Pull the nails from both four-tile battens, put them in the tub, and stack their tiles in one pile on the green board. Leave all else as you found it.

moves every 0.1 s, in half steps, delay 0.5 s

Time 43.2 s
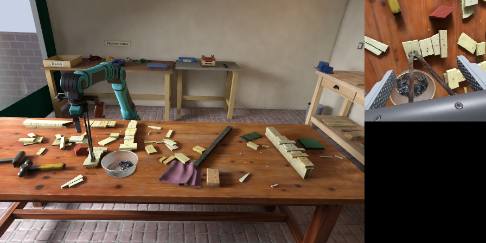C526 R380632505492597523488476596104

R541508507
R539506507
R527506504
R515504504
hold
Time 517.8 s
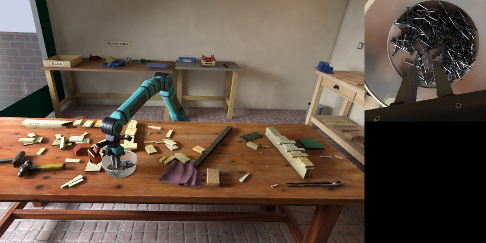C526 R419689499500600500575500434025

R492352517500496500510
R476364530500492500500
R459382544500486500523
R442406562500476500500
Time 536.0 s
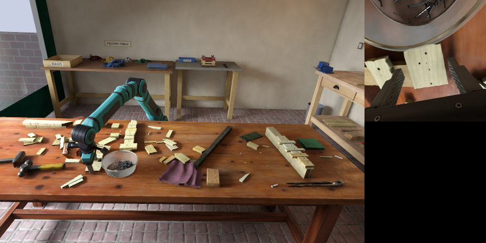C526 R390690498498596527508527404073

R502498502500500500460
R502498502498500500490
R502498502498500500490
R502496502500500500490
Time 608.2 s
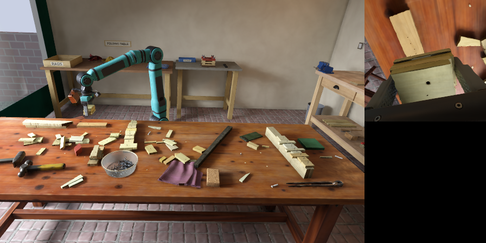C526 R347665613499600500498500400082

B502562499
B502563500
B502560500
B501553500
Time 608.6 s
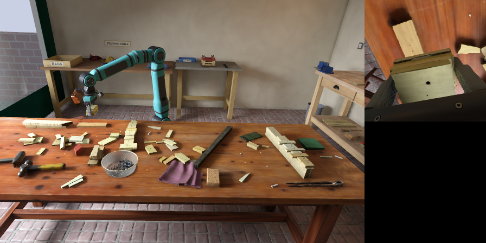C526 R354665613500600500498500400082

B501542500
B501529500
B501514500
hold
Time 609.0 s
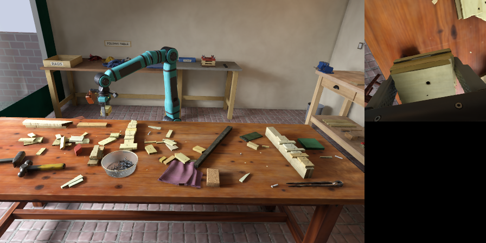C526 R379665612499600500498500400082

hold
hold
hold
hold
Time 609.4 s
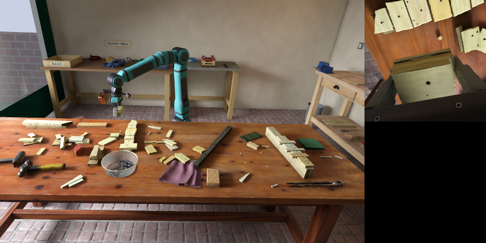C526 R398665611499600500498500400082

hold
hold
R530496498500498500500
R562494494500496500500
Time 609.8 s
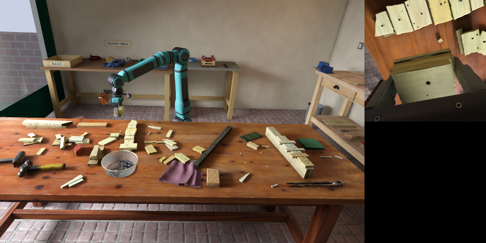C526 R398665611500600500498500400082

R595494489500492500500
R615494486500488500500
R629496485500484500500
R637496482500480500500
R643496483500478498500
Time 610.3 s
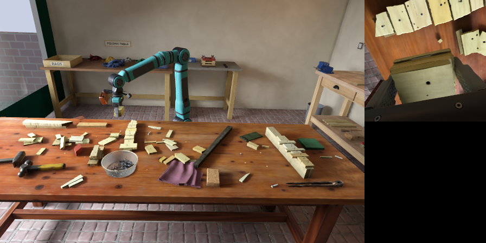C526 R400665611500600500499500400082

R645498482498478498500
R647498482498478498500
R649498482500476498500
R649496480500476498500
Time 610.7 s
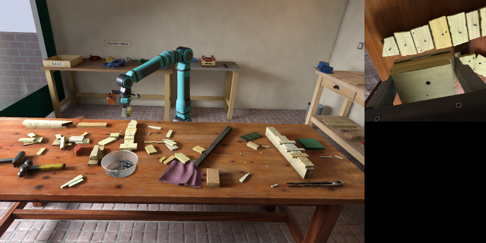C526 R414665609499600500504500400082

R649498482500476498500
R647498480500478498500
R647498482500478498500
R647498480500478498500
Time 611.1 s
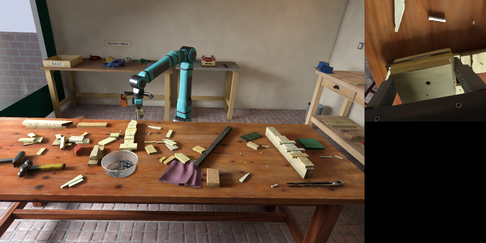C526 R436665606499600500515500401082

R647496482500476498500
R647498482498476498500
R647498480500478498500
R649498480500478498500
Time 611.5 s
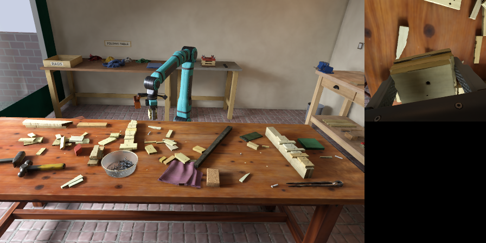C526 R459665603499600500528500404082

R649496480500478498500
R649496480500476498500
R647496480500476498500
R647498480500476498500
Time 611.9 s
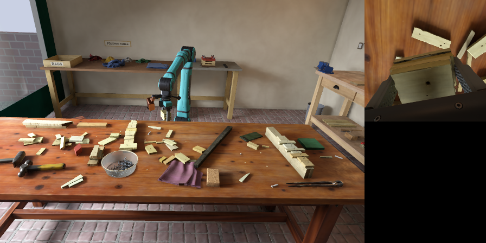C526 R484665600499600500541500409082

R647498480500478498500
R649498480500478498500
R649498480500478498500
R649498480500476498500
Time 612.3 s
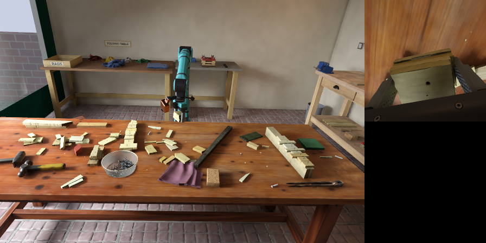C526 R504665597499600500550501413082

R647498480500476498500
R647498480500476498500
R647498480500478498500
R649498480500478498500
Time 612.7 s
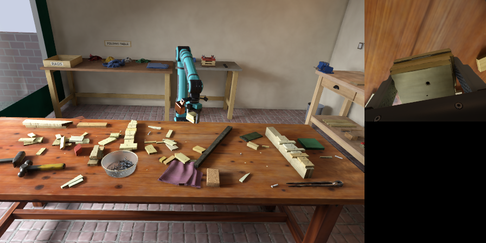C526 R527665594499600500560501420082

R649498480500478498500
R649498480500478498500
R646498478500476498500
R646498478500476498500
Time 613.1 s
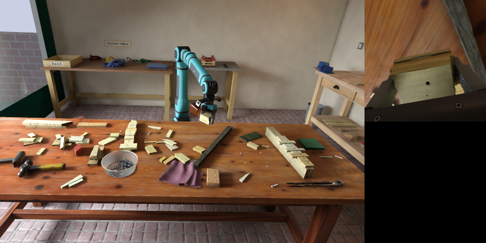C526 R549665591499600500570501429082

R647498480500476498500
R647498480500478498500
R647498480500478498500
R646498478500478498500
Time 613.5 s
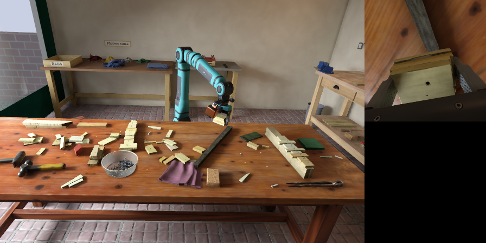C526 R575665587499600500579501439082

R646498478500476498500
R646498478500476498500
R647498480500478498500
R647498480500478498500
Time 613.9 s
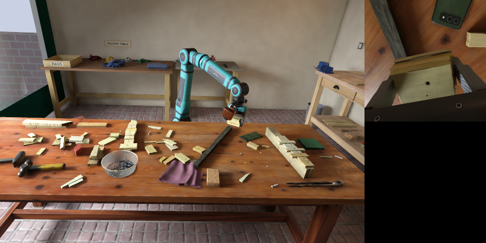C526 R594665584499600500585501448082

R645498480500478500500
R645498480500478500500
R645498482500478500500
R645498482502476498500
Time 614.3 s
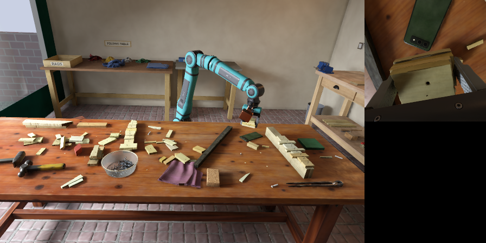C526 R620665581499600500592500460082

R643498483502476498500
R643498481500476498500
R643498481500478498500
R645498482500478498500
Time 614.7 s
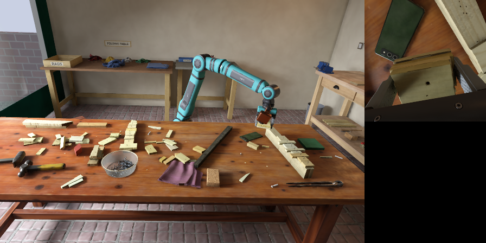C526 R640665578499600500595501470082

R643498483500478498500
R641500483500480498500
R637502484500482500500
R629506483500486500500
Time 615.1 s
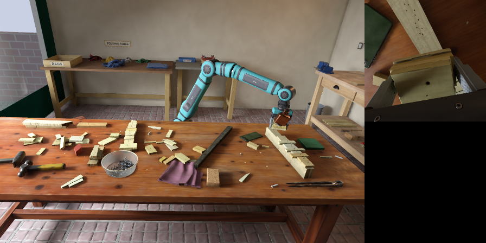C526 R663665575499600500598501482082

R623510485500490500500
R609514485500494498500
R595514489
R578512492
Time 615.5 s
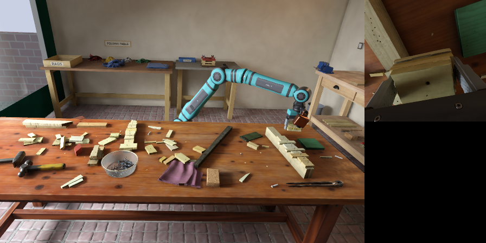C526 R685665572500600500600500494082

R562510494
R544506496
R530504498
hold
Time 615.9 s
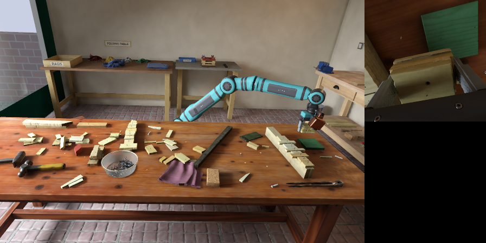C526 R705667569499600500600501501082

hold
hold
hold
hold
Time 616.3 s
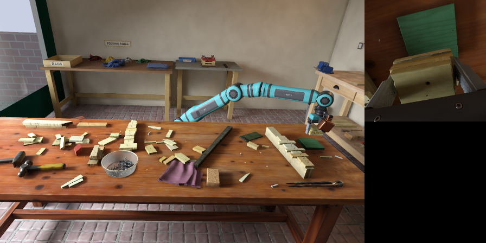C526 R716669567500600500600500501082

hold
hold
R496494503
hold
hold
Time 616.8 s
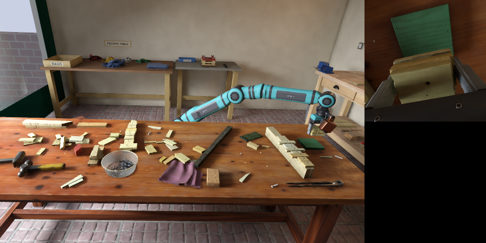C526 R718670567500600500600500501082

R496496503
hold
R497510508
R500534518
R502556528
R503568534500498500500
R501568534
R500562528
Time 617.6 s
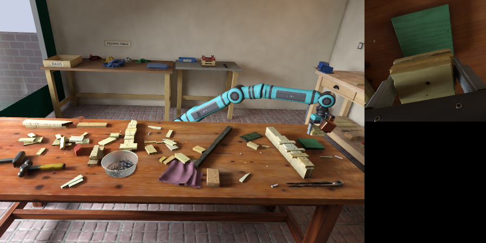C526 R718670567500600500600500501082

R499554520
R500540512
R499528508
R499516504
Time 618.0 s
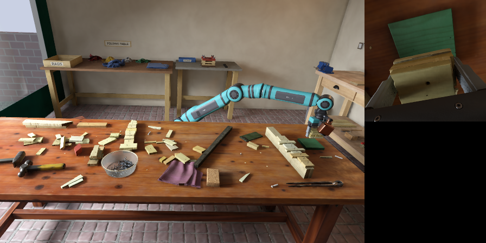C526 R719677570500600500600500501082

R498508502
hold
R498498502
hold
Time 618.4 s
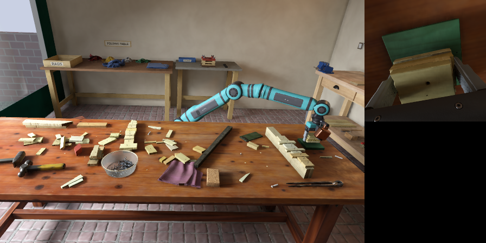C526 R719687574500600500600500502082

hold
hold
R498498502
R498500502
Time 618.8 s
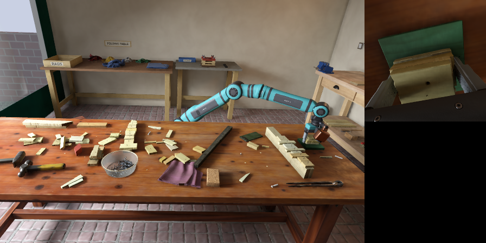C526 R719689574500600500600500502082

R498502502
R498502500
hold
R498504500
hold
hold
R498496502
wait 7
R498496502500500500515
hold
hold
hold
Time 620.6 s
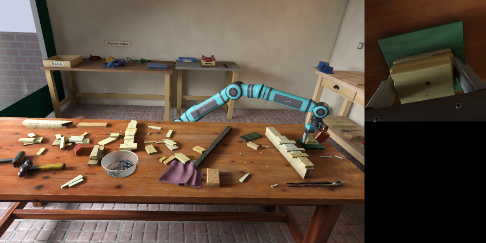C526 R719690574500600500600500502082

hold
hold
R498472500
R496446501
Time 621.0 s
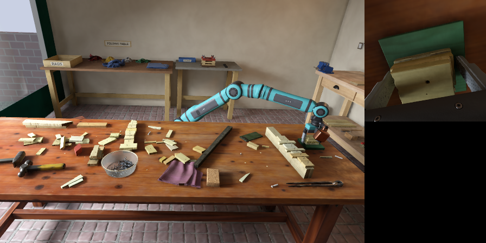C526 R719690574500600500600500502097

R492418501
R484406500
R463404497
R436408490
R399422485
R368438479
R342460477
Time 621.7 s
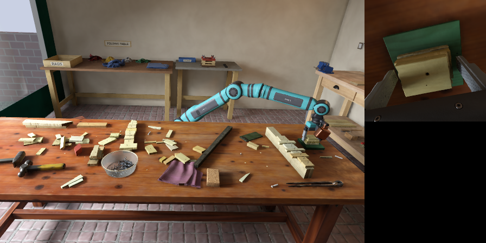C526 R719684574500600500600500502097

R325476473500498500497
R317488472500498500497
R312494471
R312496471498498500500
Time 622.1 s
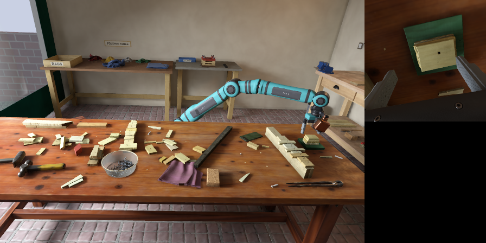C526 R711670573500600500600500502097

R310496471
R310496471498496502500
R310496469
R310498469
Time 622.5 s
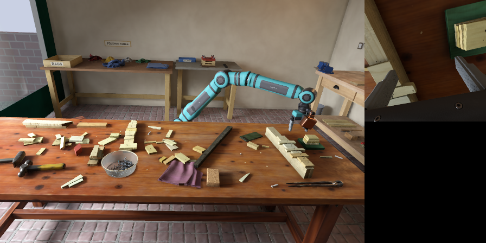C526 R686666568500600500600500503094

R310496471500498500500
R310496471500498500500
R310496471
R310496471500498502500
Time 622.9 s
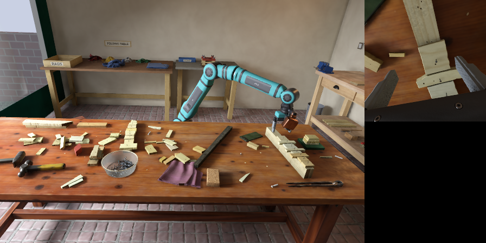C526 R657665563501600500600499504094

R312496471500496502497
R312496471
R312498469
R310498469498498500500
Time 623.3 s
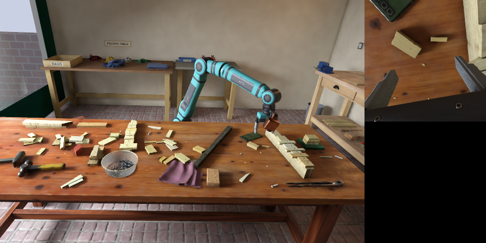C526 R628665558501600500600499505094

R310496469
R310496469498498500500
R310496469498498502500
R310496469500496502500
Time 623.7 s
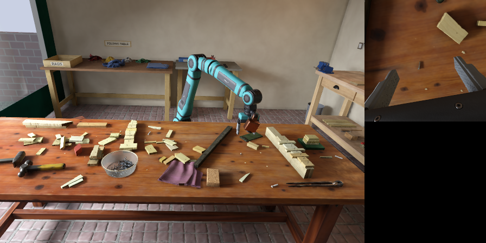C526 R599665553500600500600499507091

R310496469
R310498469
R310498469498498502497
R310498469498498502500
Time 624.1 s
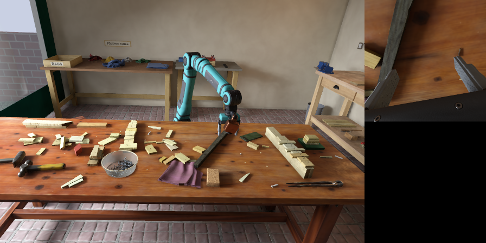C526 R566666548501600500600499508091

R310496469
R310498467500496502500
R310498467
R310498467
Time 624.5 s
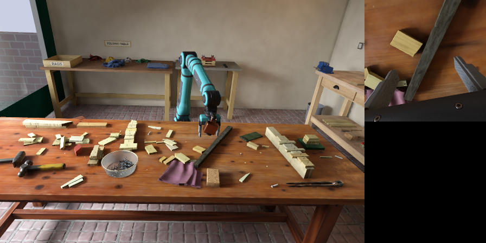C526 R541665543501600500600499509091

R310496469
R310496469498498502500
R310498467
R312498467500496502500
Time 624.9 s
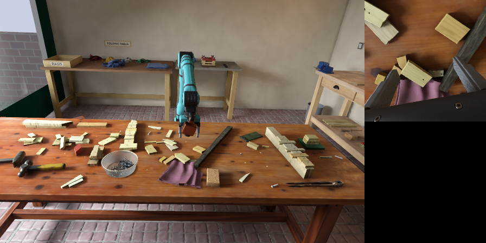C526 R508665538501600500599499511088

R312498467500496502497
R312498467
R312498469
R312498469500498500500
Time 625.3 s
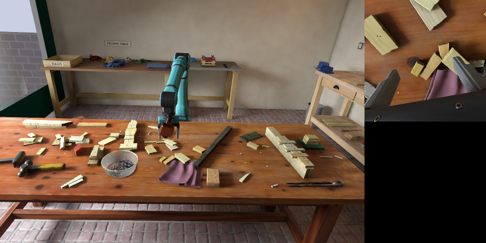C526 R483665533501600500599499512088

R312498469
R312502467
R314504469498498502500
R323508471
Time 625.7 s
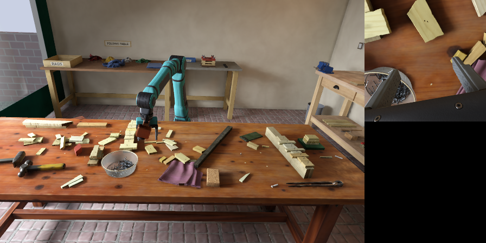C526 R450665528500600500599500514085

R335512474
R360514479
R385512483
R418508489
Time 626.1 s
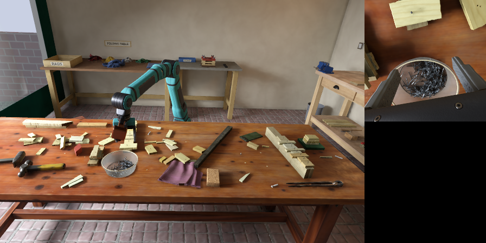C526 R425666523501600500599499514085

R445504493
R469502496
hold
hold
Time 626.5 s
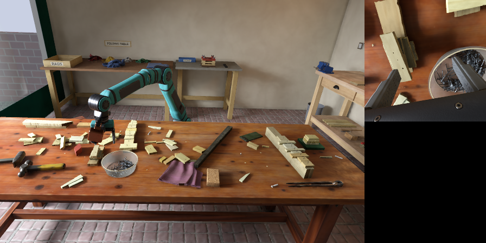C526 R398668518501600500599499515085

hold
hold
hold
hold
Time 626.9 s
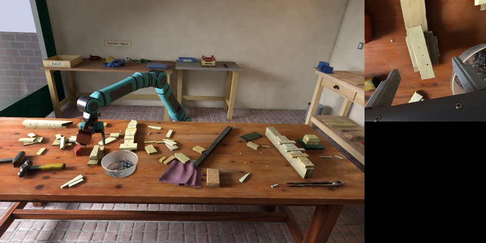C526 R387669517500600499599500515085

R504496501
R506496499
hold
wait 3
R501520510
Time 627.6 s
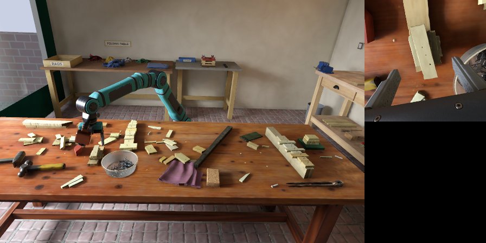C526 R386669516500600499599500515085

R502546514502498500500
R502566516
R502572514
R501568510
R501560508
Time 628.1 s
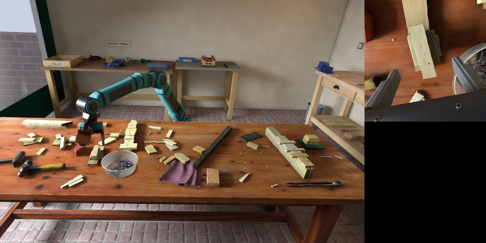C526 R387669516500600499599500515085

R503550504
R502538502
R502526502
R502514502
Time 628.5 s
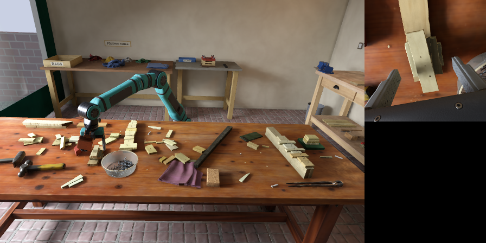C526 R387679518500600500599500516085

R502506502
hold
hold
R502498502500500500460
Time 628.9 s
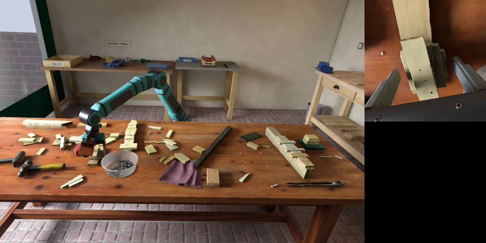C526 R387687519500600501599500516085

R502496502500500500460
R500496502500500500460
R500496502500500500490
R500496502500500500490
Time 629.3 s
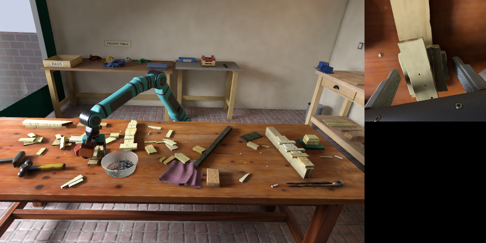C526 R387689519500600500599500516085

R502496502500500500490
hold
hold
hold
hold
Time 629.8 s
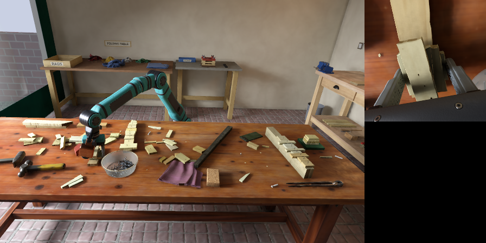C526 R387689519500600501599499516065

R500486502
R500474502498500502500
R500460502
R502448502
R502436502
R501426504
R501420506
R501416508
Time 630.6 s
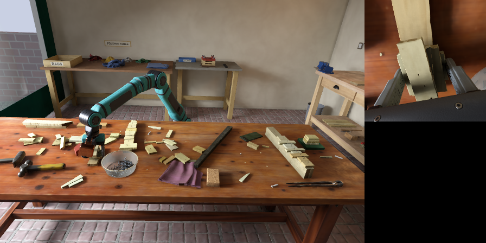C526 R386688519500600500599500516065

R501424508
R501434506
R501452506
R503466504
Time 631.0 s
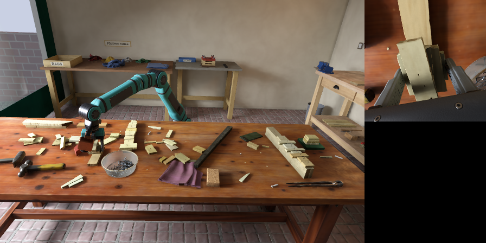C526 R386678519500600500599500516065

R503480504
R502488502
hold
hold
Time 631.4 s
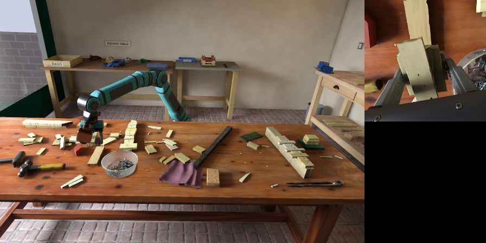C526 R386667520500600500599500516065

hold
R527496504
R556494509
R588492512
